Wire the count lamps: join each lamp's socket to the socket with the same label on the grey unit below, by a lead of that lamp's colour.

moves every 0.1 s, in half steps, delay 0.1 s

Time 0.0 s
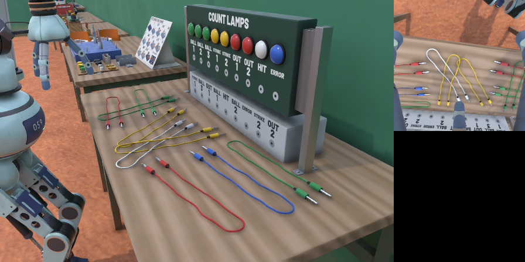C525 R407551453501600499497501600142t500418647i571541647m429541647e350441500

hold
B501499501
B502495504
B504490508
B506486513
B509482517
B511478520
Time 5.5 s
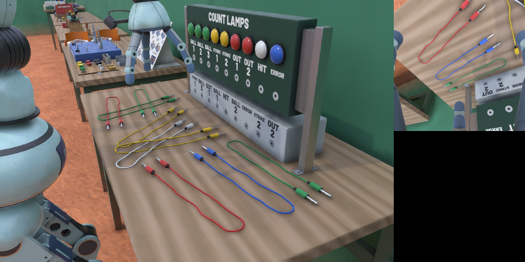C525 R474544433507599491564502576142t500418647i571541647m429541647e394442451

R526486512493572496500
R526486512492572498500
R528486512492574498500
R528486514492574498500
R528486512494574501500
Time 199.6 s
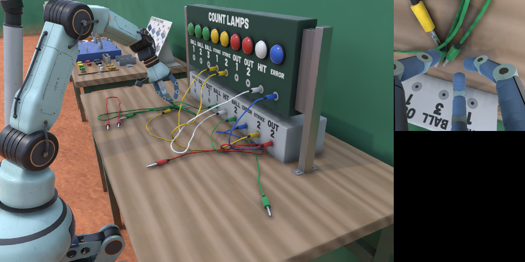C525 R469605556542590495500505600027t500464646i512507647m487508646e408520484

R551506488500494500500
R560506486500492500500
R558506486500492500500
R558506486500492500500
R556506487500492500500
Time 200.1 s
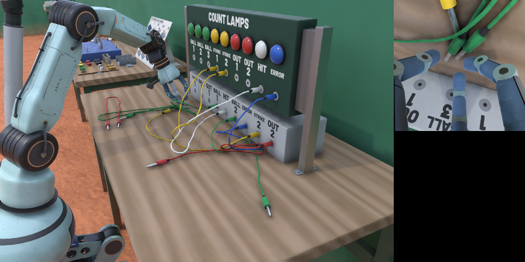C525 R481607553542591497494506600027t500464646i512507647m487508646e412522484

R536514493
R513520499
R502518498
R501514496
R501508488
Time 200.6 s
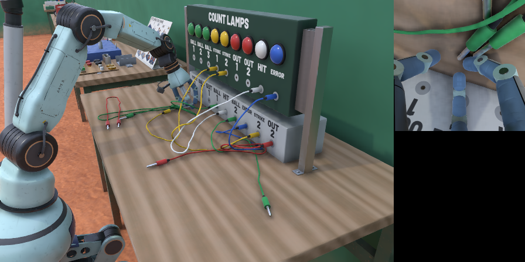C525 R489610551542591499491506599027t500464646i512507647m487508646e416524485

R498506481i501500501
R487504485i504499502
R477502495i508498504
R474502505i512499505
R479502514i515501506
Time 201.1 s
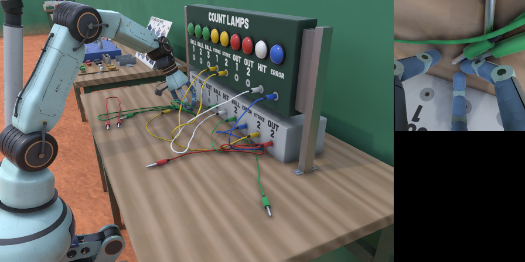C525 R487611548543591499491505599024t500464646i508505645m487508646e414522483

R477502520i517505506
R475504521i518510506
R476504519i518516506
R476506517500498500500i517520505
R477506522500492500500i515523505
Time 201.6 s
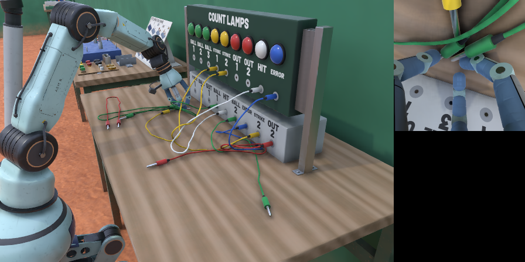C525 R481611553543590499491506599026t500464646i512503646m487508646e412522484

R478508528502484502500i515522504
R477508534502478502500i514517505
R474508535500474500500i514509506
R468508536500474500500i512497505
R462508537500472500500t500501501i511487504
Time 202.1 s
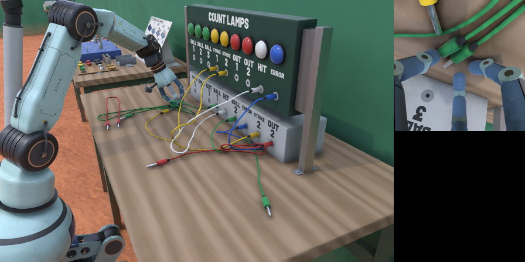C525 R475610560542590506475505597031t500464646i511516646m487508646e411522485

R460508533500472502500t500502501i511482503
R461506531500474502500t500503501i511483502
R470508526500476502500t500504500i510493503
R476508526502478502500t500506499i506506503
R483508521502482500500t500505498i501523503
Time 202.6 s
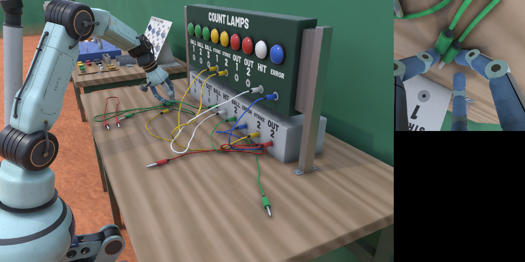C525 R465610569540590515453506588030t500464648i516492646m487508646e409521486

R488508518502486500500t500506497i502525501
R496508509t500503497i501524499
R502506498t500500498i502524498
Rt500496500i503518500
Rt500493502i504505504
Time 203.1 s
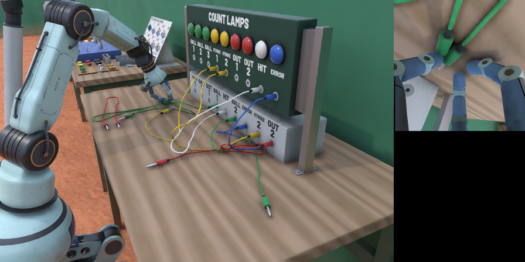C525 R463611571538590520444506583028t500468644i511517644m487508646e408521485

Rt500492504i502483504
Rt500493504i499476502
Rt500497503i499476501
Rt500503502i499476499
Rt500507499i504482499
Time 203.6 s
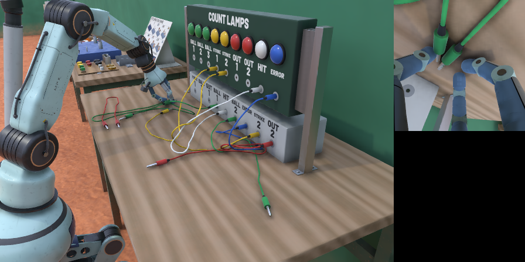C525 R463611571538590520444505583028t500458649i508504646m487508646e408521485

Rt500505498i508493501
Rt500508495i511509502
Rt500511493i505517501
Rt500513492i501524500
R500502500t500509494i501524498
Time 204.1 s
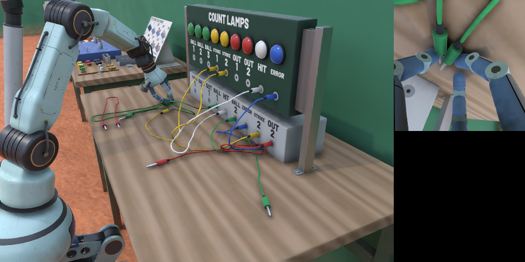C525 R463611571538590520444505583024t500466645i511498645m487508646e408521485

Rt500499501i504525499
Rt500493505i507515502
Rt500490507i507499506
Rt500487507i502478503
Rt500487506i499476502
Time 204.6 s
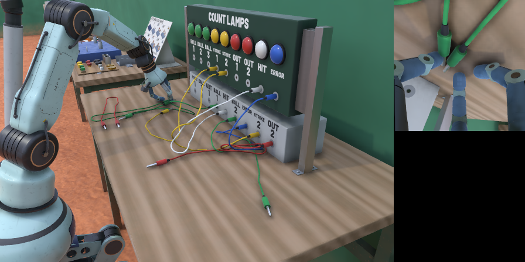C525 R463611571538590520444505583034t500467645i510524644m487508646e408521485

Ri499476500
Rt500502499i499477498
Rt500508497i504484500
Rt500509496i506497502
Rt500512494i508516503
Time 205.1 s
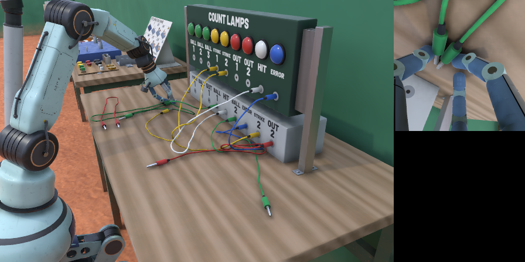C525 R463611571538590520444505583031t500457649i510491645m487508646e408521485

Rt500515492i501524500
Rt500515492i501524500
Rt500504499i501524498
Rt500494504i505520499
Rt500491506i508510503
